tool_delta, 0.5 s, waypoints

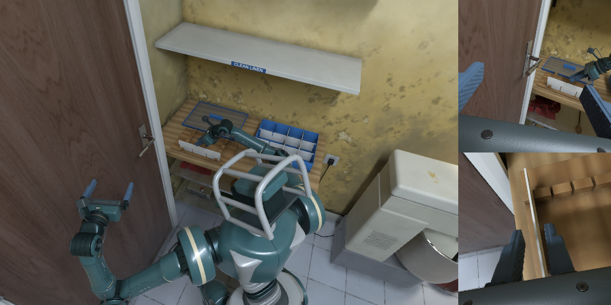R -106 961 976, -63 73 25, 36 -1 93, 24. L -346 723 514, 2 7 100, 100 5 -2, 110. Base. Camera 1066, 4 73 69, 100 -5 0

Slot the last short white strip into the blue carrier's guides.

R471499530 B500500500
